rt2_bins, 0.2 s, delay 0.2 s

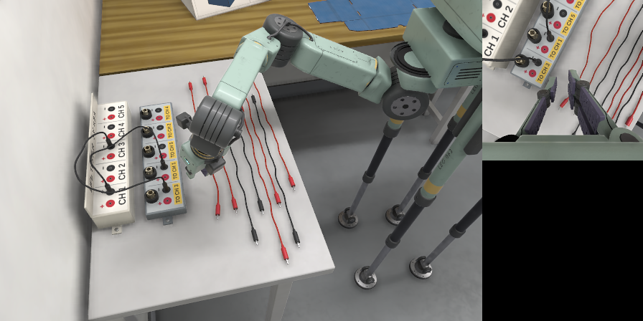R 770 167 109, 20 -32 -93, -84 -54 0, 20. Base. Camera 728 667 772, -7 -61 -79, -99 12 0

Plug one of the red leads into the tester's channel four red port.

0 120 136 118 146 135 93 213 128 128 128
